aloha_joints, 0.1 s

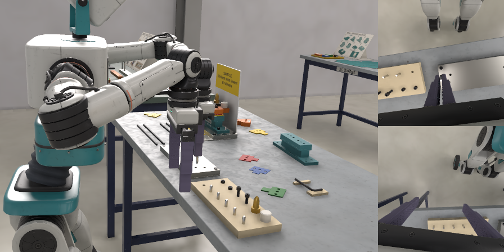R joints 144 91 -125 129 -79 105 -140, 300 -380 152, 0 0 -100, 0 100 0, 128. L joints 99 5 -97 88 -81 83 -88, 421 -48 87, 1 -1 -100, -17 98 -1, 7. Torso joints 365. Base. Camera 110 -1315 546, 21 94 -28, 98 -20 5
[1.722, 0.083, -1.696, 1.531, -1.420, 1.455, -1.536, 0.05, 2.511, 1.589, -2.190, 2.257, -1.373, 1.826, -2.443, 1.00, 0.365, 0.000, 0.000, 0.000]

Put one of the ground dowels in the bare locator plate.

[1.728, 0.284, -1.706, 1.699, -1.429, 1.462, -1.570, 0.00, 2.511, 1.587, -2.189, 2.258, -1.373, 1.826, -2.441, 1.00, 0.365, 0.000, 0.000, 0.000]
